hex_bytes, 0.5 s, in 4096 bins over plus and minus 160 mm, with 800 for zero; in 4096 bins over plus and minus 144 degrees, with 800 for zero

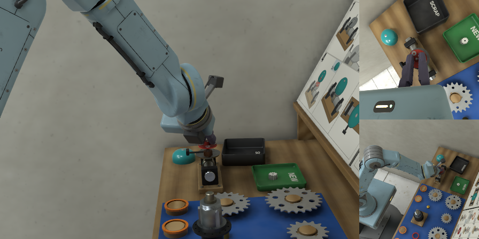R 35 345 972, 28 72 63, 91 0 -41, 11. Camera 440, -2 29 96, 100 8 0

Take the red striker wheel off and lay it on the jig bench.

60B66E688867801796FFF
